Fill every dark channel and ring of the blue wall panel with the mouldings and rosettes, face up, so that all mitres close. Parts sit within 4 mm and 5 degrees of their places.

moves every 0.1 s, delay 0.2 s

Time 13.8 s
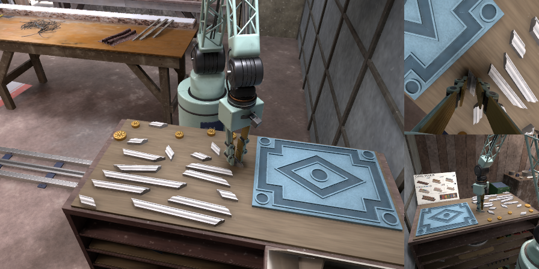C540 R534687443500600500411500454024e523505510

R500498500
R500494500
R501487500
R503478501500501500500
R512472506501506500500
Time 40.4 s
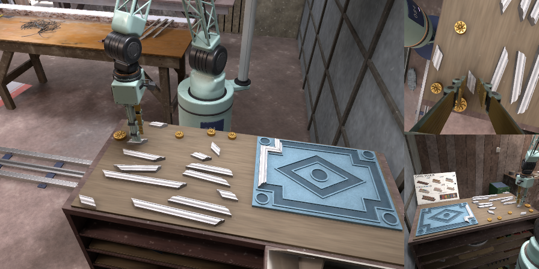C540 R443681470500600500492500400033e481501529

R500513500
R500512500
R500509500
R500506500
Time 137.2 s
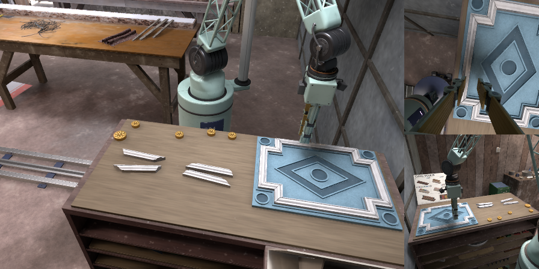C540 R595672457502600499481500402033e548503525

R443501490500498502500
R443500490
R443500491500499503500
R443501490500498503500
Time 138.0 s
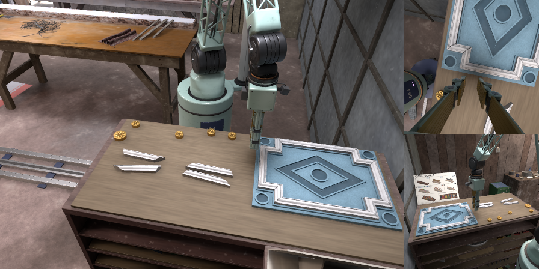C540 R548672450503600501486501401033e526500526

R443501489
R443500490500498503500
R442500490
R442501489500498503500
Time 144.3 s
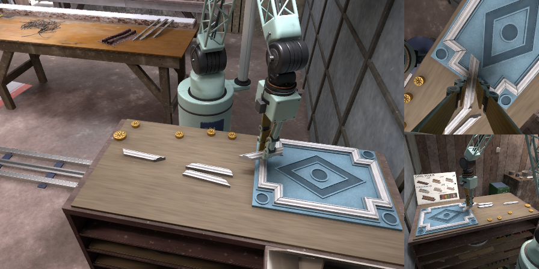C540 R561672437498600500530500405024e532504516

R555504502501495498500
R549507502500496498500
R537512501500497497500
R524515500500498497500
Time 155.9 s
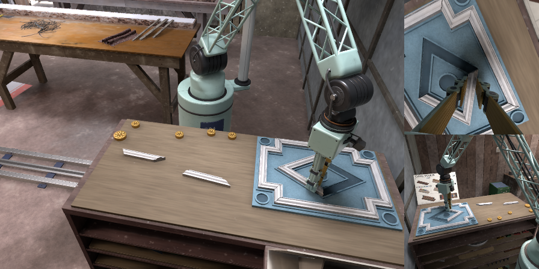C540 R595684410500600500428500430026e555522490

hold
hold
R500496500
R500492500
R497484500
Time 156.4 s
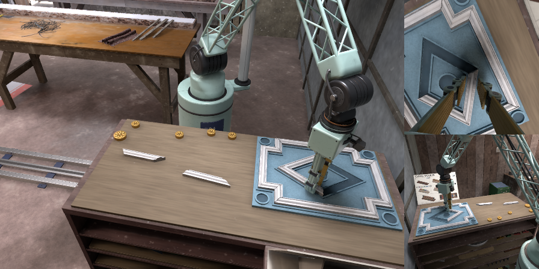C540 R595684410500600500428500430034e555522490

R493477501500499500500
R480475503500497500500
R465479504500494500500
R452488506500493500500
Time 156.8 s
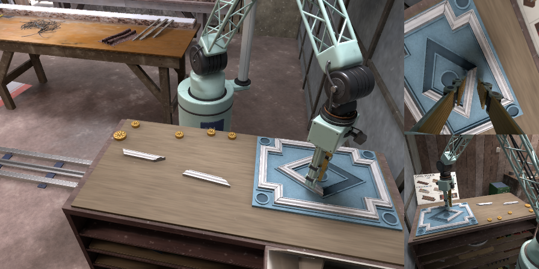C540 R593677411500600500429500429034e553520493

R448494507501492500500
R446498507501492501500
R446500506501492502500
R446500507500492502500
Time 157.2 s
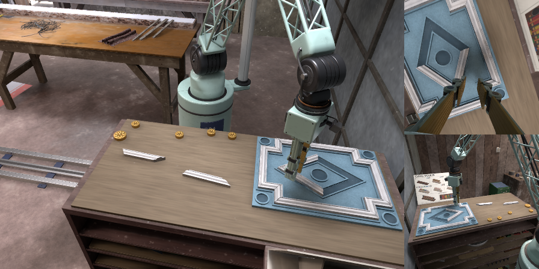C540 R574672413502600499437501422034e542513499

R446500507500492502500
R446501507500492502500
R446500507501492502500
R446500507501492502500
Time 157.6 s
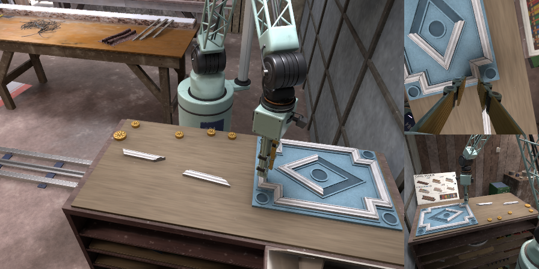C540 R552672417502600499446500416034e531510503

R446500506500492502500
R446501507500492502500
R447501507500492502500
R450506506501492503500
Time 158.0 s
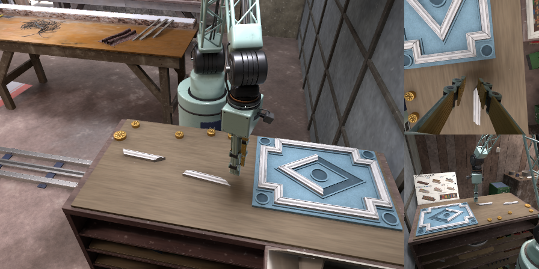C540 R530672420502600499457500410034e520507506

R455511505500493503500
R468517503500495502500
R481520503
R493517501
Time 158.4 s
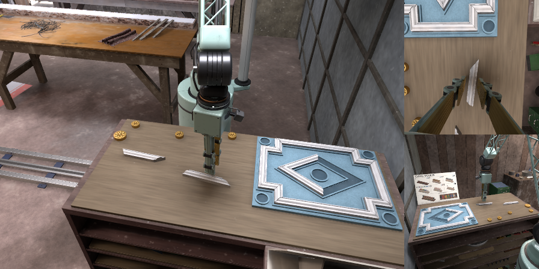C540 R509676423502600499467500406034e510507506

R498510500
R500503500500500502500
hold
hold
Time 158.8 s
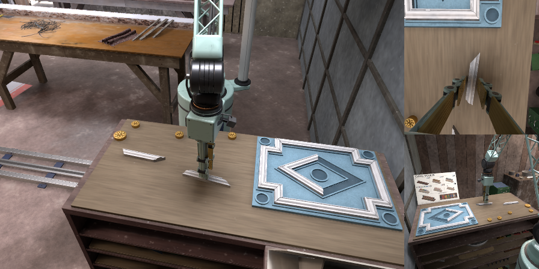C540 R507680423501600500467500405034e509508503

R500506499
R500511499
R500514499
R500511501
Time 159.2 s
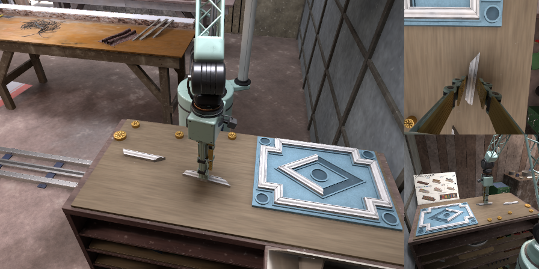C540 R507682423500600500468500405034e510509502

R500508500
R500505500
hold
R500501500
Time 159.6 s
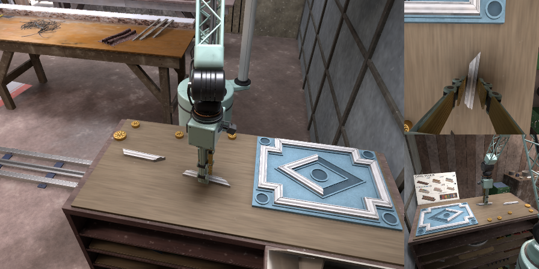C540 R507686423500600500468500405034e509511498

hold
hold
R500500500500500500481
hold
hold
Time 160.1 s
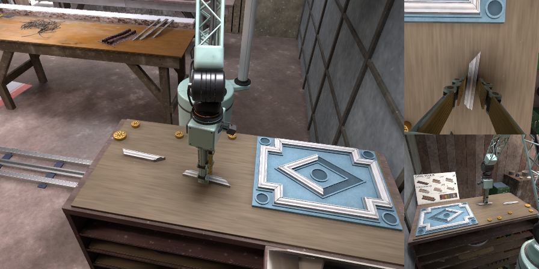C540 R507687423500600500468500405034e509511498

hold
hold
hold
R500497500
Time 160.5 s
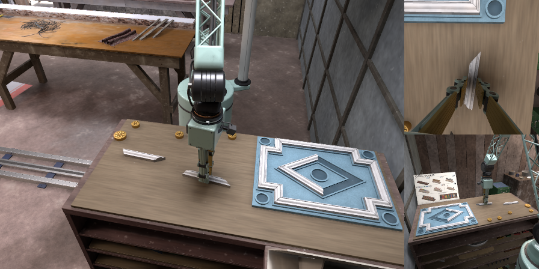C540 R507687423500600500468500405024e509511498

R500493500
R502485500
R504476500500499500500
R516471499500497500500
R533472497500494500500
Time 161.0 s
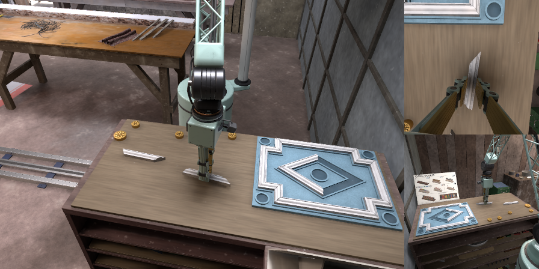C540 R507684422500600500468500405024e510510500

R548480495501491500500
R556489495501490500500
R559497495501489499500
R559500495500489498500
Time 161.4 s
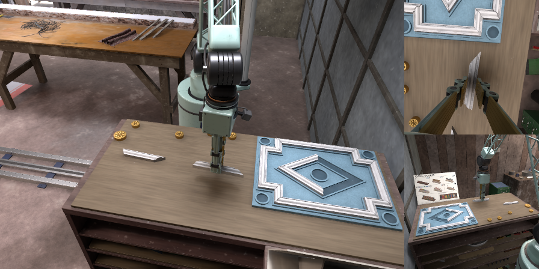C540 R519673421499600500475499403024e516506507

R560500494500489497500
R560500494500489497500
R560501495500489498500
R560501495500488498500
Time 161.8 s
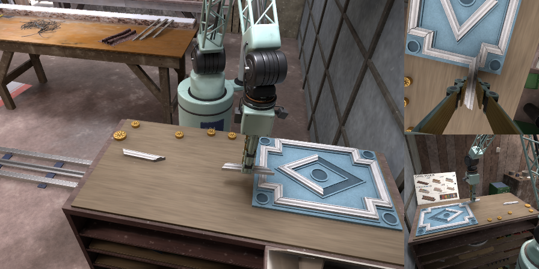C540 R543672419498600500490500400024e527508505

R560501495500488498500
R559501495500489497500
R560502494500489497500
R560501494500489497500
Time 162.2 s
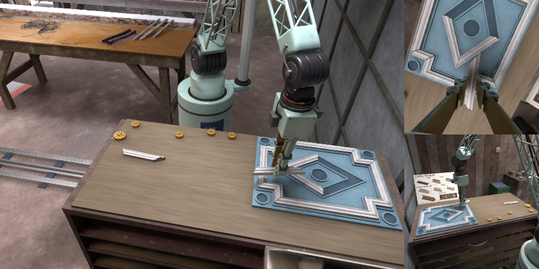C540 R571672416498600500509500400024e542512501

R559501494500489498500
R559501494500489498500
R557503495500489498500
R554505495500490498500
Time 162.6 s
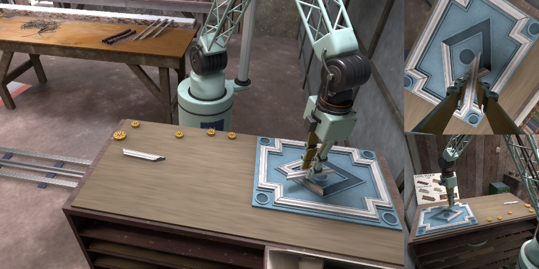C540 R592672414498600500522501402024e551516498

R544509496500492498500
R530515496499494498500
R516517498
R506511499
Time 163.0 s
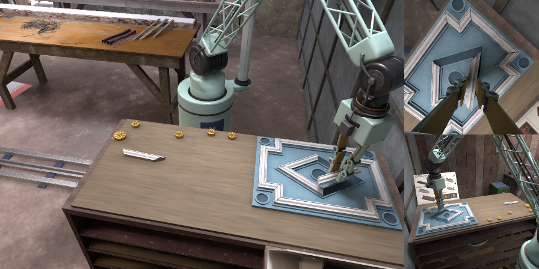C540 R614673412498600501536501407024e563523494

R501505499500499498500
R499502499
hold
hold
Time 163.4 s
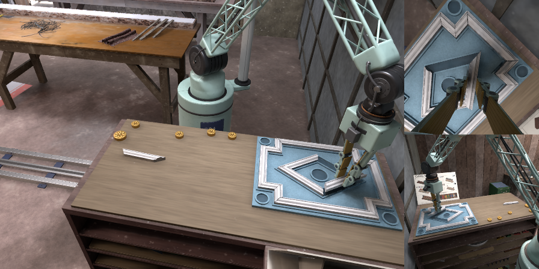C540 R619678411500600500539500408024e566525492

hold
R500501500
R500504500
R500506500
R500506500
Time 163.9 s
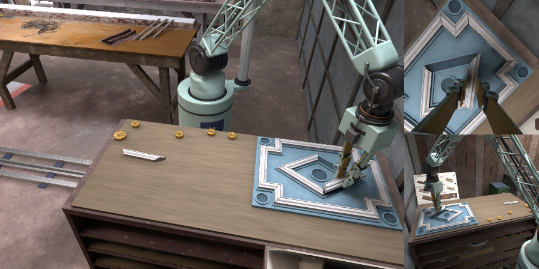C540 R618679411500600500539500408024e566525492

R499505500
R498505501
R499506501
R500505500
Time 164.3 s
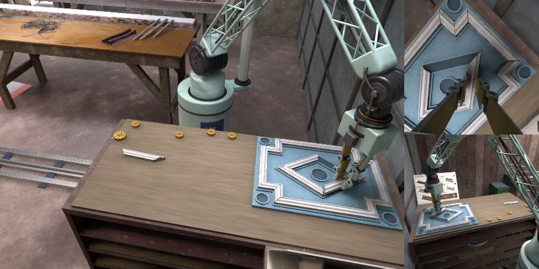C540 R618681411500600500539500408024e567526491

R500506499
R500505500
R500503500
hold
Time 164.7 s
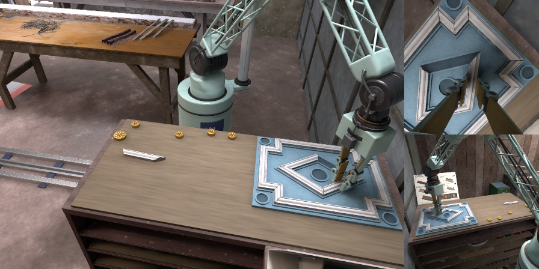C540 R618684411500600500539500408024e567527490

hold
R500501500500500500510
hold
hold
hold
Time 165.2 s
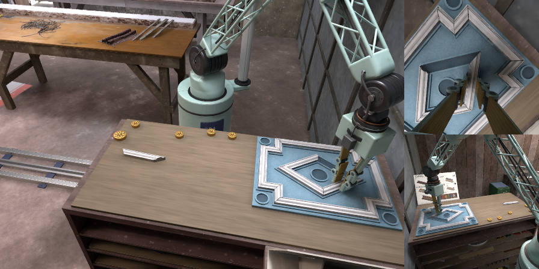C540 R618684411500600500539500408025e567527490

R500499500
R500494500
R499488500
R495479501
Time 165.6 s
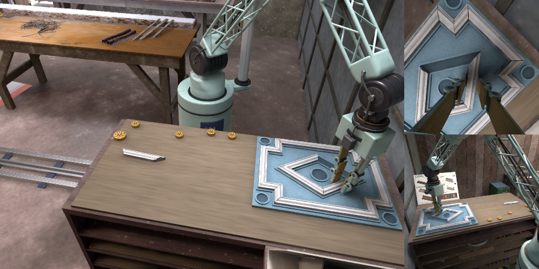C540 R618684411500600500539500408034e567527490

R486474503500502500500
R469476507500504500500
R454484510500505500500
R444492512501506500500
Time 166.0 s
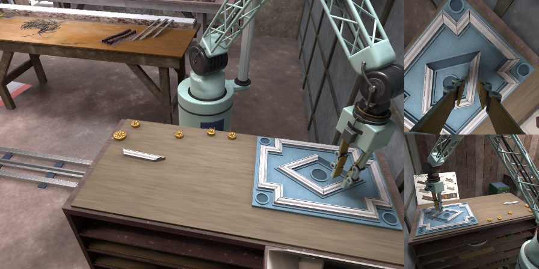C540 R615676412500600500538500408034e564523493

R442497512501507501500
R442500512501507501500
R441500513501506502500
R440500512501506502500
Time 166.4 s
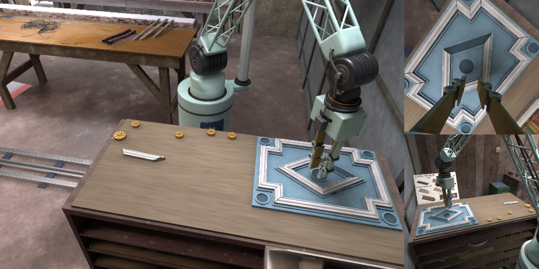C540 R595672417501600500530499405034e551515500

R441501512501507502500
R441500512501507502500
R441499513500507502500
R441500512500507502500
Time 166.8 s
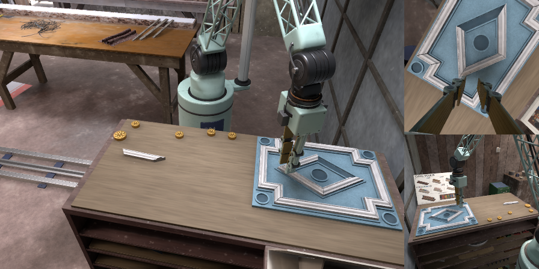C540 R571672422502600500521499402034e538509505

R441501512501506502500
R441501512501506502500
R441500512501507503500
R441499513501507503500
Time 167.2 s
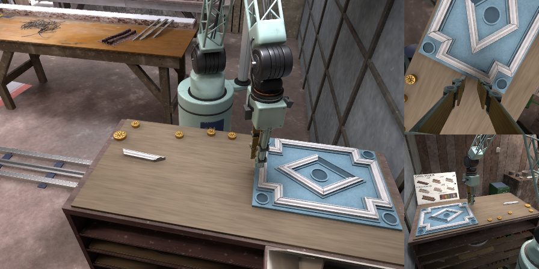C540 R546672427502600499512499401034e526505511

R440501512501507503500
R440501513501507502500
R441500512500507503500
R441500512500506503500
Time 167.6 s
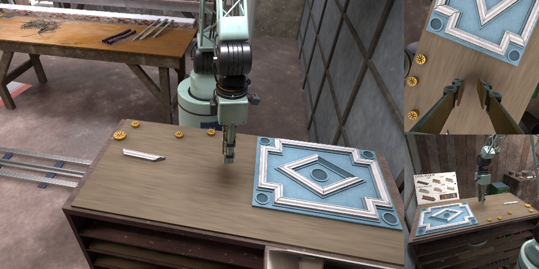C540 R522672433502600500502500400034e516503515

R441500512501506503500
R440500512501507503500
R441500512501507503500
R441500513501507503500
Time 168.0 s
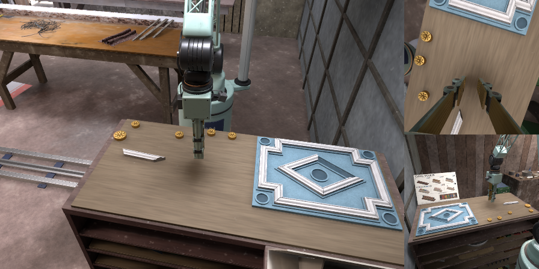C540 R498672438502600499493499400034e506501519

R440501513501507503500
R440501513501506503500
R442502512501506503500
R446507511501506503500
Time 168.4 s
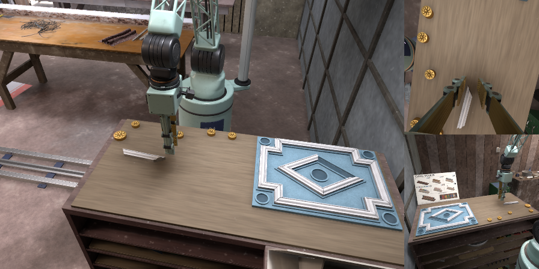C540 R471672445502600499481500402034e493501522

R454512509501505503500
R468519506501504503500
R483521503
R494515501
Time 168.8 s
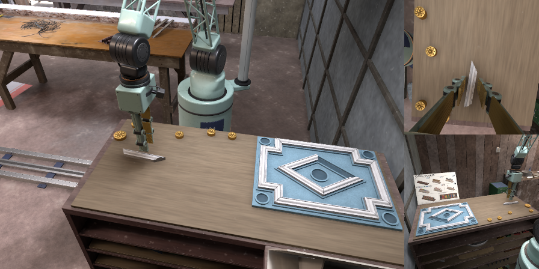C540 R451675449502600499474500403034e484504520

R498508500
hold
hold
hold
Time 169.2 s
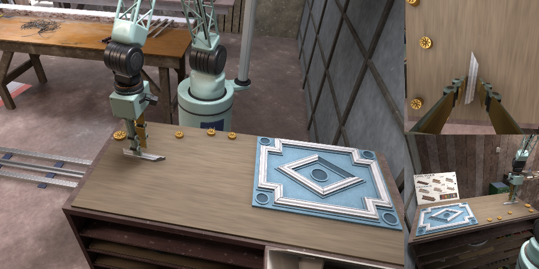C540 R448681450501600500473500404034e482505517

hold
R500505499
R500510500
R500514500
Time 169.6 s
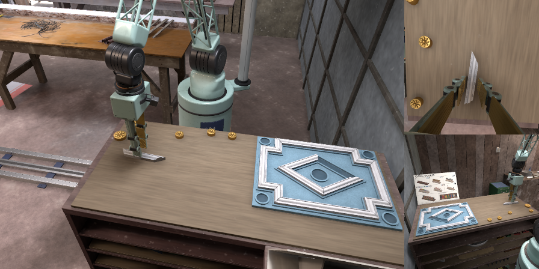C540 R448681450500600500473500404034e482505517

R500512500
R500509500
R500505500
R500502500
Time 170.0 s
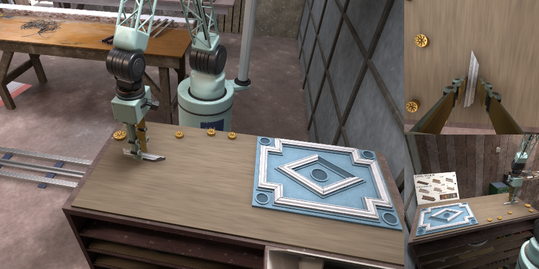C540 R448685450500600500473500404034e481507513

hold
hold
hold
R500500500500500500481
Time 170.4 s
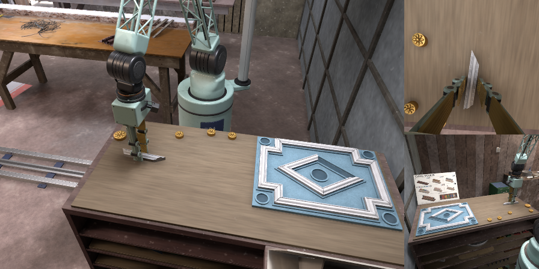C540 R448687450500600500473500404034e480507512

hold
hold
hold
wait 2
R500498500
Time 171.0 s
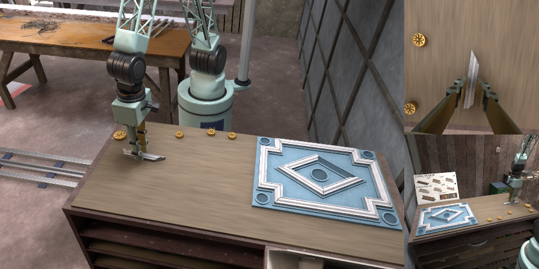C540 R448687450500600500473500404024e480507512

R500494500
R501486500
R504477500
R514472499500501500500
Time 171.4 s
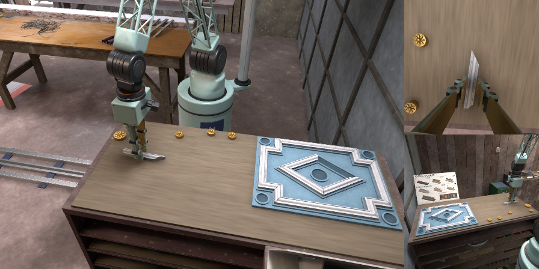C540 R448685450500600500473500404024e480507513

R530472497500503500500
R544479496501504500500
R552487496501504499500
R555495495500504498500
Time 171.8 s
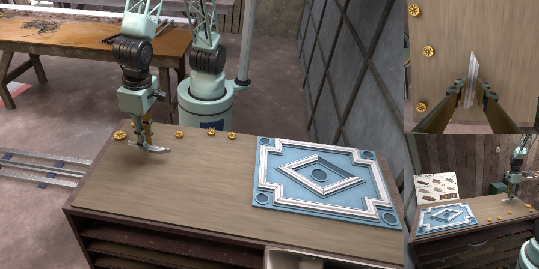C540 R456674449499600500470499405024e487503521

R557499495500505497500
R557501495500505497500
R556501495500505497500
R557500496500504497500
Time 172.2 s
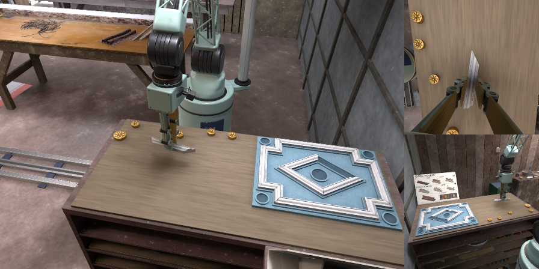C540 R482672446497600500463500407024e501500524

R557501495500504497500
R557501495500505497500
R557501495500505497500
R556500495500505497500
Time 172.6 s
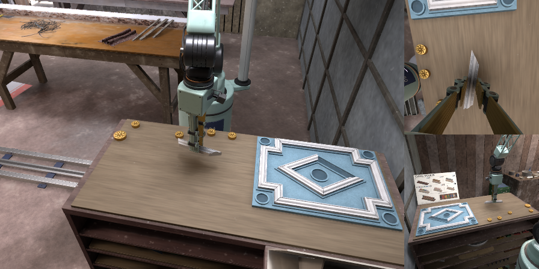C540 R502672444497600501458499409024e508500523

R556501495500505497500
R557501495500505497500
R557501495500504497500
R557501495500504497500
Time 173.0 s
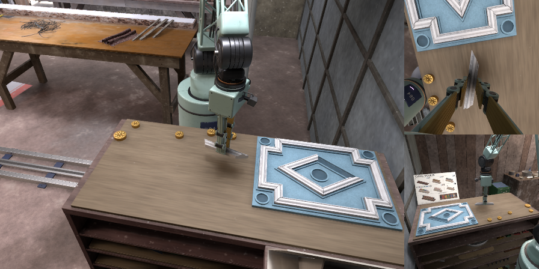C540 R525672442497600500451499413024e517501522

R557501495500505497500
R557501495500505497500
R557501495500505497500
R557501495500505497500
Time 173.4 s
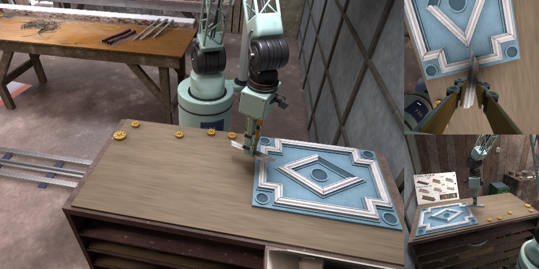C540 R548672439498600500445499416024e527502519

R557500495500505497500
R557501494500505498500
R557501494500505498500
R557501494500504498500
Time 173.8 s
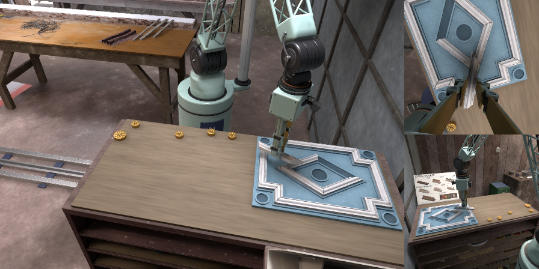C540 R572672437498600500439499420024e537505515

R557501495500504497500
R557501495500505497500
R557501494500505497500
R555503494500505498500
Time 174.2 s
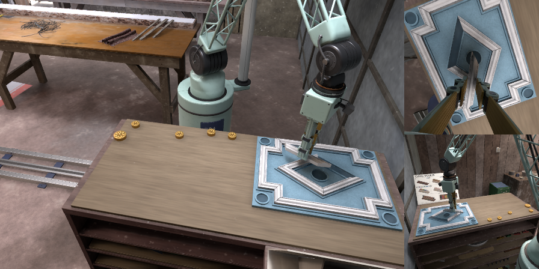C540 R595672435498600500434499425024e549509511

R552506494499504498500
R542510496499503498500
R528515497499502498500
R515516497
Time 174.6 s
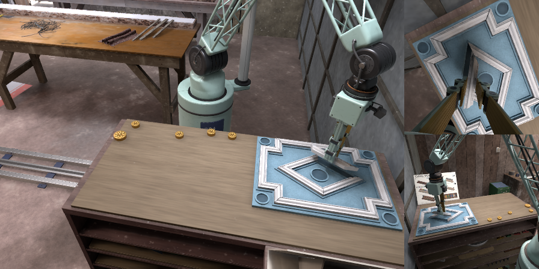C540 R619674433498600500429499429024e564516507

R506512498500501498500
hold
R500502500
R500501500
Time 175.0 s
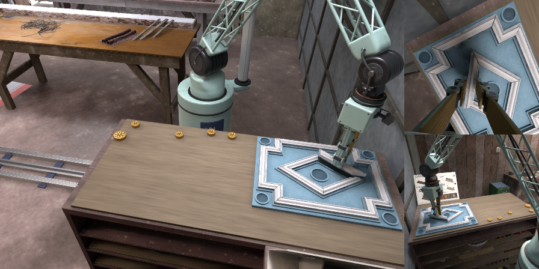C540 R622678432499600500428499430024e567519504

hold
hold
R500501500
R500503500
R500505500
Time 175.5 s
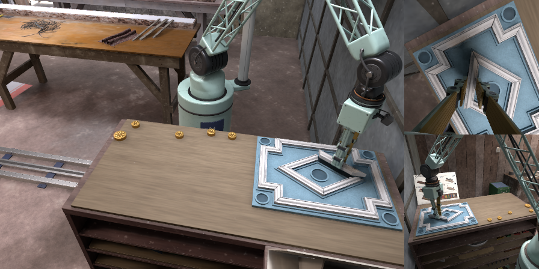C540 R622679432500600500428500430024e567519504

R500506500
R499506499
R499506499
R499505499
